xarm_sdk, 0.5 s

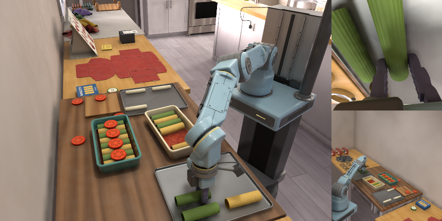R 723 318 27, 4 12 -99, -36 -93 -13, 29. Camera 1093 632 616, -51 -67 -54, -79 61 0
arm.set_servo_cartesian([723.3, 317.7, 27.1, -172.6, 0.4, -21.0])
arm.set_gripper_position(342)

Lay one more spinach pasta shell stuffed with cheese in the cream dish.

arm.set_servo_cartesian([721.5, 315.3, 46.1, -172.6, 0.4, -21.0])
arm.set_gripper_position(324)
